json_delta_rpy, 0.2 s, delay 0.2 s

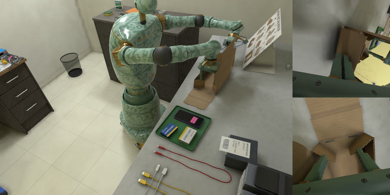R 582 -78 76, 0 0 -100, -99 13 0, 72. L 618 196 83, -10 -73 -68, -10 -67 73, 5. Base. Camera 783 -1042 814, -42 62 -66, 87 48 -11

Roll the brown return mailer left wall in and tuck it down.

{"left": {"position": {"x": -4.4, "y": -28.5, "z": 2.5}, "rotation": {"roll": 1.0, "pitch": -0.4, "yaw": -0.4}, "grip": 0.54}}
